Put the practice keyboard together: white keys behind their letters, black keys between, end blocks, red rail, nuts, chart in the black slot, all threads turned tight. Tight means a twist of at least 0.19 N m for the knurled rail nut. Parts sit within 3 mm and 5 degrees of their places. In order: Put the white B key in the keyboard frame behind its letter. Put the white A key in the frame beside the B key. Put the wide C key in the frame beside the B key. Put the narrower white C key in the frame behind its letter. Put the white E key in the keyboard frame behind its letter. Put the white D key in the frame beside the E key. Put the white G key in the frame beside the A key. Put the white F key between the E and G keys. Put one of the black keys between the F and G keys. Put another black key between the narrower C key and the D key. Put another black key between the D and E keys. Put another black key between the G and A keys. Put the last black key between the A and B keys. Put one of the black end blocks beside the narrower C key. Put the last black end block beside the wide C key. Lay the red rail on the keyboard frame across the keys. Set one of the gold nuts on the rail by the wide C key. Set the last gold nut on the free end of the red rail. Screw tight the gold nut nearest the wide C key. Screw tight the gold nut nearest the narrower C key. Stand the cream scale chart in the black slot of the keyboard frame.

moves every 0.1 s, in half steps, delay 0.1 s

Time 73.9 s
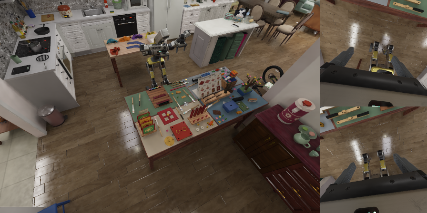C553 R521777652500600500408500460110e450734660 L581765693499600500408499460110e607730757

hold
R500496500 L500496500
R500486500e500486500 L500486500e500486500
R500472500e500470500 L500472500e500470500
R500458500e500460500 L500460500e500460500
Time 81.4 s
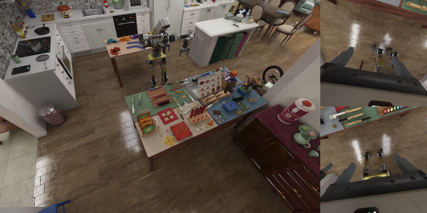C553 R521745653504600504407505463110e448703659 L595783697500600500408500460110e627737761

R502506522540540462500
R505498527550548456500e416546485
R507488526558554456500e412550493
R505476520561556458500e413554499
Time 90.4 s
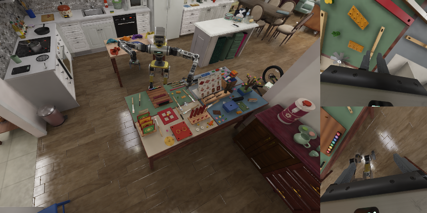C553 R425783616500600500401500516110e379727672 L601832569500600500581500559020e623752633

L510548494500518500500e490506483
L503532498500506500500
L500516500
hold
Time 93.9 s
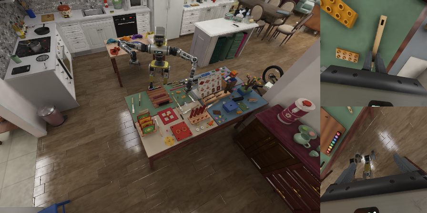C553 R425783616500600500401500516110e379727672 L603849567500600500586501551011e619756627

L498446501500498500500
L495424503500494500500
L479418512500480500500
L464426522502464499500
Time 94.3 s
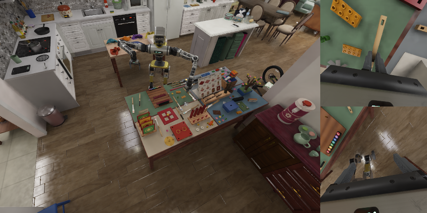C553 R425783616500600500401500516110e379727672 L602836567500600499584501555011e623752632

Re500502500 L449446531502448499500e509480515
L437468538500436500500
L430480542501430502500
L430484542501428502500
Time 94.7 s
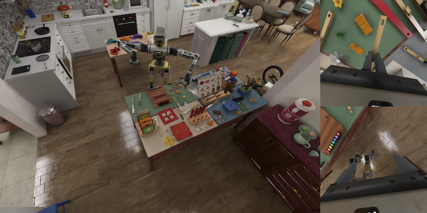C553 R425783616500600500401500516110e379727672 L589825575500600499555500584011e624749635

L431488541500430500500
L429488541501430502500
L429486541501428502500
L432486538500428500500e489492481
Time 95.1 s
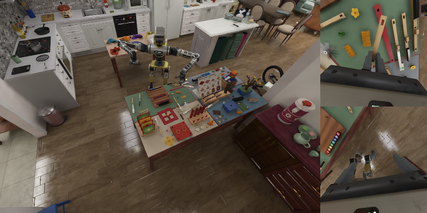C553 R425783616500600500401500516110e379727672 L574822584500600500504500600011e623749633

L440486529500428500500e486490476
L451486515501428502500e482492474
L462488502501430502500
L469486491500430500500
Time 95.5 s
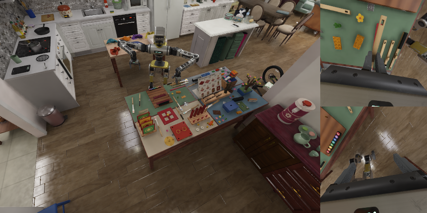C553 R425783616500600500401500516110e379727672 L562819589500600500452500588011e620748628

L478486478500428500500
L484486470499428503500
L490486464499430503500
R500500500 L494486459500430500500e483488480
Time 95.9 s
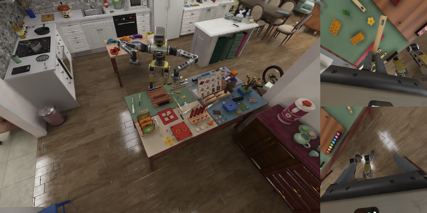C553 R425783616500600500401500516110e379727672 L557816584499600500414500551011e616747623

L495486456500430500500
L494486455500430500500
L497486455500430500500
L498486457500432500500
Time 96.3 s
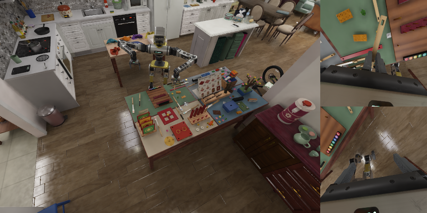C553 R425783616500600500401500516110e379727672 L556813574500600500400500500011e612745618

L497488460500438500500
L496490465498446501500e480490482
L497492476497462499500
L499494487499476498500
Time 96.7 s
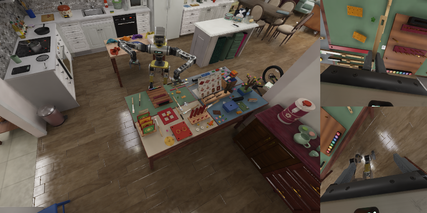C553 R425783616500600500401500516110e379727672 L555811566500600500410500457011e608744614

L501498495500488500500
hold
hold
hold
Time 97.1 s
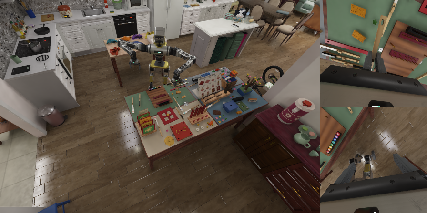C553 R425783616500600500401500516110e379727672 L555810565500600500413500450011e608744614

B500500496
B502500485
B504500469
L496498498 B506500453
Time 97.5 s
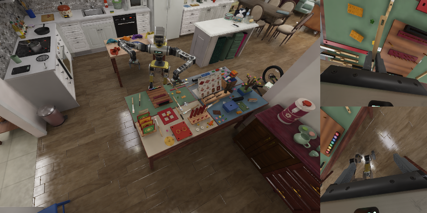C553 R421783619500600500402500521110e378727677 L550810562500600499411499454011e604744609

R497500502 B508499441
L497500499 B509499435
B509500433
L498500501 B508500436
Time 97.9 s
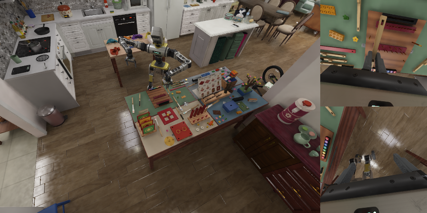C553 R408783633500600500408500539110e377727699 L522810552500600500404500472011e585744588

B508500443
B506499453
L502500499 B504499467
R502500499 B502500484
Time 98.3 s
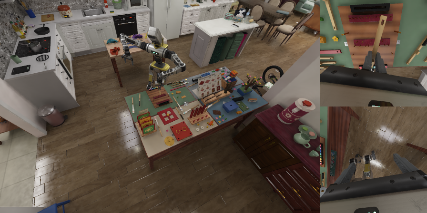C553 R399783645500600499415500552110e379727715 L501810549500600500401500487011e568744574

R502500496 L504500500
R502500496 L504500500
hold
hold
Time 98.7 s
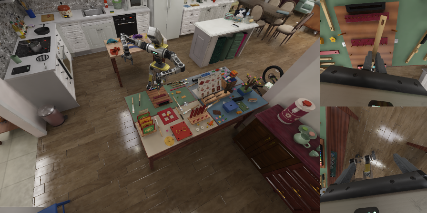C553 R400783645500600500415500553110e379727715 L501810549500600500401500487011e568744574

hold
hold
L497504495500496500500
L491512489500490500500
L484524477500482500500
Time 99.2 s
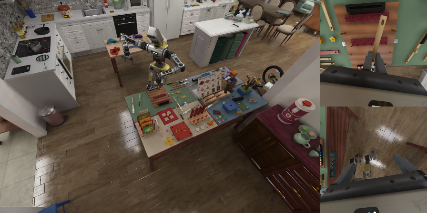C553 R400783645500600500415500553110e379727715 L500811548500600500401500485011e567744574

L479536468500474500500
L477552465500472500500
L478562467500472500500
L483566475498480501500
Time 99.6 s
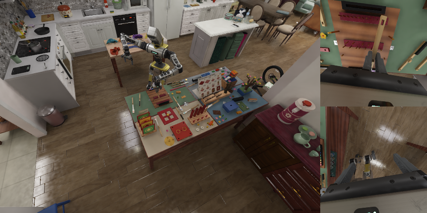C553 R399783645500600500415500553110e379727715 L496820541500600500406500466011e558749571

L491562485498490501500
L497546495
L499528498
L500514500e495502499
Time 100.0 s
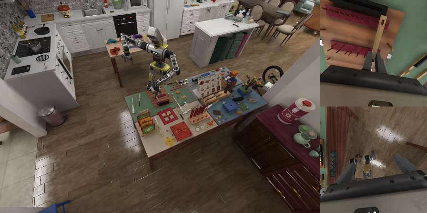C553 R399783645500600500415500553110e379727715 L494832538500600500409500460011e555754571

Le497494499
hold
hold
hold
